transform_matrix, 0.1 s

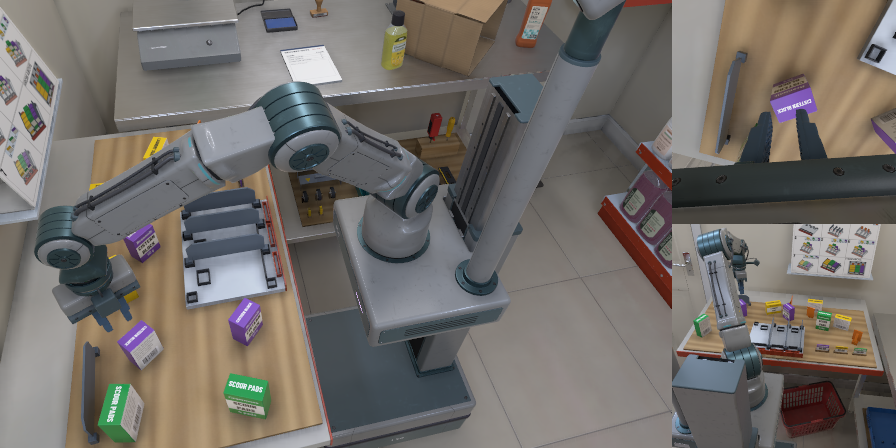R 623 153 150, -1 1 -100, -90 -44 0, 24. Base. Camera 379 640 918, -18 -62 -77, -97 23 4
matrix: 0.440 -0.898 -0.007 0.623 -0.898 -0.441 0.008 0.153 -0.010 0.002 -1.000 0.150; gripper: 0.024
base: 0.000 0.000 0.000

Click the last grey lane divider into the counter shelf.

matrix: 0.241 -0.971 -0.004 0.663 -0.971 -0.241 0.000 0.192 -0.001 0.003 -1.000 0.139
